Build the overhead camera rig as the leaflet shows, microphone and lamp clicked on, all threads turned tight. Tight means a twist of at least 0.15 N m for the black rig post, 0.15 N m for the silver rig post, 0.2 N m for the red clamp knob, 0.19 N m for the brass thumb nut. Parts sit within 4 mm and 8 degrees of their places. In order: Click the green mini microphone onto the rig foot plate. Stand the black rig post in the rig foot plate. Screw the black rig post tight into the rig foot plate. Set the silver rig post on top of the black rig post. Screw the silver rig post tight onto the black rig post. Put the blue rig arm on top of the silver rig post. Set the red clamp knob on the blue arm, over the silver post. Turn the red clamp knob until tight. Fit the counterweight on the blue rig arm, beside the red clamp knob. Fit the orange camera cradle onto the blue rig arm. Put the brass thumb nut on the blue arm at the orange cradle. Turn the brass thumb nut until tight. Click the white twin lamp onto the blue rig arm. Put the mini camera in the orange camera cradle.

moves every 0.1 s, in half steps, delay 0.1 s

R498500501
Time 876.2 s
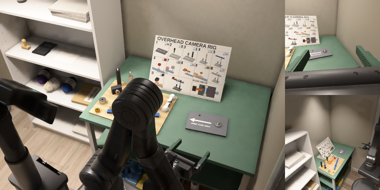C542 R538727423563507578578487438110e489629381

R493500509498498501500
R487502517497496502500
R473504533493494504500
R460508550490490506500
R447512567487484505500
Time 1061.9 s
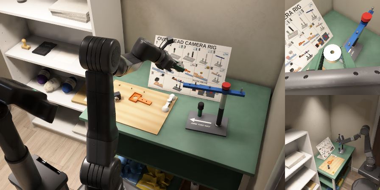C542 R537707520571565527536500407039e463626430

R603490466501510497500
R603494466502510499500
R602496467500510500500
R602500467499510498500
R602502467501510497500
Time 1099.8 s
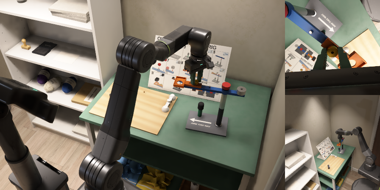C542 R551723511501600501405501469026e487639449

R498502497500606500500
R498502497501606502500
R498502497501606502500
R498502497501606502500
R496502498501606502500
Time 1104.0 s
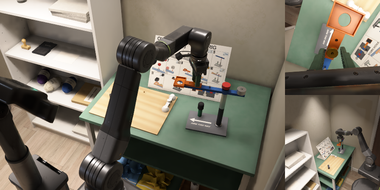C542 R551723511500600500476500597036e487639449

R497498499500394500500
R498498501500394500500
R499498498500394500500
R499498498499394498500
R499498498499394498500
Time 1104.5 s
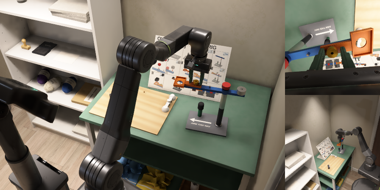C542 R551723511500600500403500524036e487639449

R499498498500394500500
R499498498500394500500
R499498498500394500500
R497498499500394500500
R499498498500394500500
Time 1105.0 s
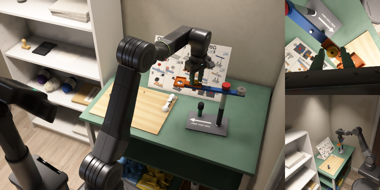C542 R551723511500600500427500432036e487639449

R499498498500394500500
R499498498500394500500
R499500498502394499500
R499498498502394499500
R499498498500402500500
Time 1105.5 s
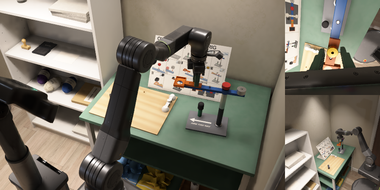C542 R551723511500600501517500401036e487639449

R499498498499438498500
hold
hold
R497498499500500500463
hold
hold
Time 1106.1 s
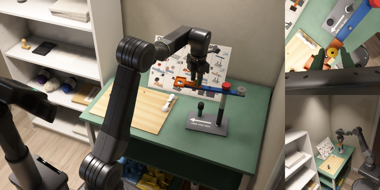C542 R551723511501600500543500410036e487639449

hold
hold
R499500498
hold
hold
R499500498500544500500
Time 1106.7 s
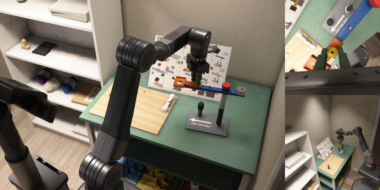C542 R551723511501600500543500410025e487639449

R499502498501588502500
R499502498501604502500
R499504498500606500500
R499504498500606500500
R499504498500606500500
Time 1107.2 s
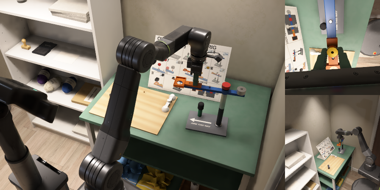C542 R551723511500600500464500407025e487639449

R499504498500606500500
R499504498500606500500
R498504497500606500500
R498504497500606500500
R498504497500606500500
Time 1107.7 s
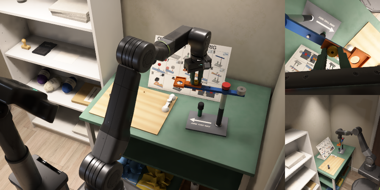C542 R551723511501600500401501488025e487639449

R498504497500606500500
R498504497501606502500
R498504497501606502500
R497504499500606500500
R497504499500608500500
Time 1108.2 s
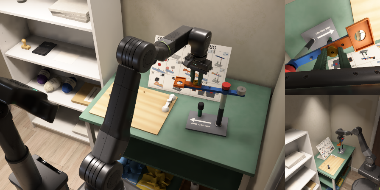C542 R551723511500600500428500569025e487639449

R496502498501608502500
R496504498503606501500
R497504499500606500500
R497502499501606502500
R497502499501606502500
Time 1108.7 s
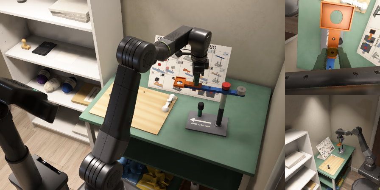C542 R551723511501600500519500598025e487639449

R497504499500606500500
R497504499500606500500
R497504499500606500500
R497504499502606499500
R497504499502606499500
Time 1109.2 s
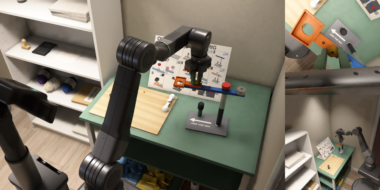C542 R551723511501600500596500529025e487639449

R497502499501606502500
R497504499500598500500
R497504499500562500500
hold
R497502499500504500500
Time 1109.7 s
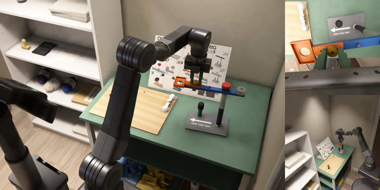C542 R551723511500600500593500464025e487639449

hold
hold
R497502499500498500512
hold
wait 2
R499500498502492499500
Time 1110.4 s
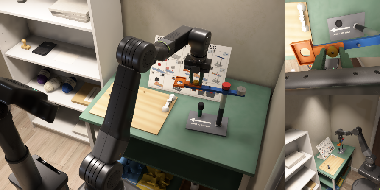C542 R551724511500600500593500463037e487639449

R499498498502456499500
R499498498500418500500
R499498498500398500500
R499498498500394500500
R499498498500394500500
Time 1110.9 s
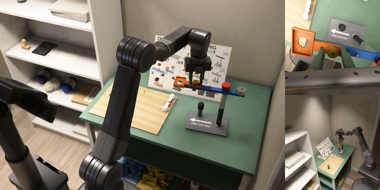C542 R551724511500600501597499524037e487639449

R499498498500394500500
R499498498499394498500
R499498498499394498500
R497498499500394500500
R499500498500394500500
